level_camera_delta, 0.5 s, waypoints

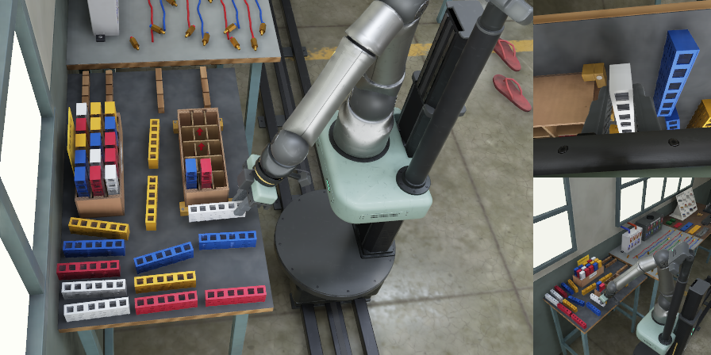R 50 1210 773, -41 91 -8, 16 -1 -99, 22. Base. Camera 2093, 8 81 57, 100 -9 0

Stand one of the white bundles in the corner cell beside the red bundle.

R489336523468538456495 B500500500
